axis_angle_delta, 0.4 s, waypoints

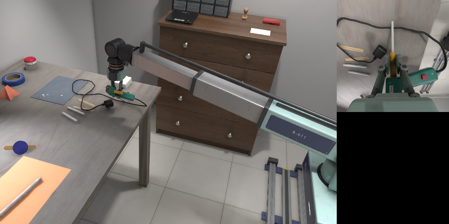R 998 -196 93, 0 4 -100, -100 0 0, 15. Base. Camera 461 879 855, 21 -79 -58, -95 -30 6

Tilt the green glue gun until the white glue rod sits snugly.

position: 0.0 -4.4 2.2; rotation: 1.00 -0.01 0.00 23.5; gripper: 0.0
base: 0.0 0.0 0.0
